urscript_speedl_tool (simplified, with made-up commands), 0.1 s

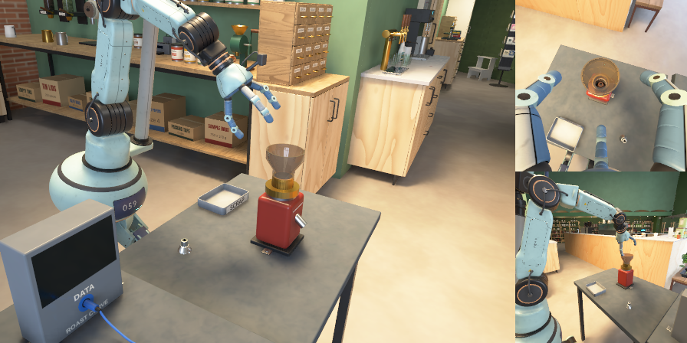R 23 271 944, 63 77 -12, -54 33 -78, 125, tips 0 -71 146, 61 35 147, -61 35 147. Base. Camera 626, 2 40 91, 100 -5 0

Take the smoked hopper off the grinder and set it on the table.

speedl(in_tool([0.009, -0.011, 0.117, 0.00, 0.00, 0.00]), a=5)
rq_move(30)
set_thumb([0.000, 0.000, 0.000])
set_index([0.000, 0.000, 0.000])
set_middle([0.000, 0.000, 0.000])
set_base([0.000, 0.000, 0.00])
